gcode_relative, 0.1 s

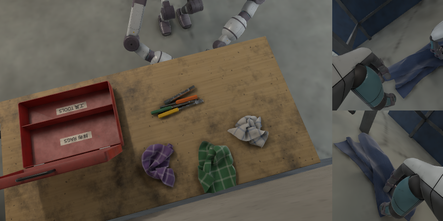R 730 -70 22, 4 0 -100, 90 43 3, 29, tips 21 31 154, 30 80 155, 6 80 155. L 695 157 125, 9 -1 -100, -99 8 -9, 40, tips 22 -28 153, 30 -88 154, 6 -88 154. Base. Camera 1444 -446 2020, -29 5 -96, 29 95 -4

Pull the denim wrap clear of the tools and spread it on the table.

T1 G91 G1 X1.3 Y1.0 Z0.1 A0.0 B0.0 C0.0 S21.2
T1 M100 (thumb) -0.1 -1.9 0.1
T1 M100 (index) 0.0 -1.6 0.1
T1 M100 (middle) 0.0 -1.6 0.0
T2 G91 G1 X0.0 Y0.0 Z0.0 A0.0 B0.0 C0.0 S39.6
